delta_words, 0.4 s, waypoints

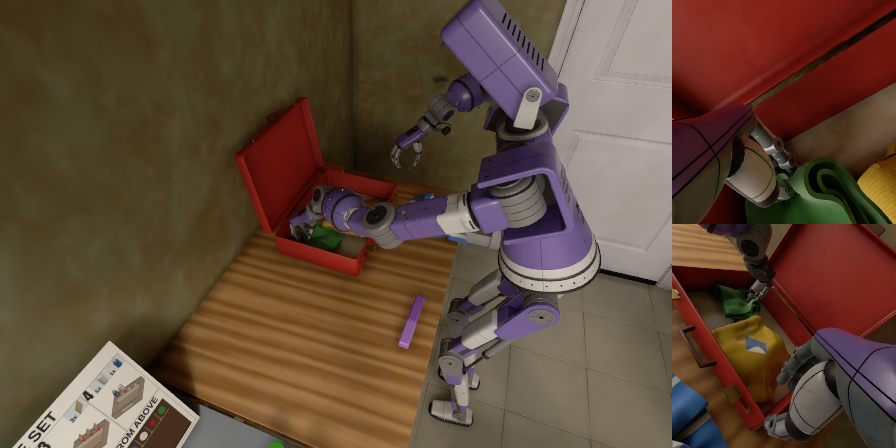R 220 806 1188, 1 100 0, -100 1 -6, 37, tips 15 21 124, 21 72 125, 4 73 125, -12 73 121. L -141 976 1016, 5 100 -2, 95 -6 -29, 2, tips 9 -32 125, 26 -46 124, 4 -53 128, -12 -48 122. Base. Camera 1009, -2 67 74, 100 3 0

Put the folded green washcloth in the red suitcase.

R right 0t500500500i500500500m500500499 L right 2 up 1 away 8 ccw 2 close 2t509473490i494511495m501511494r500501500 B500500500
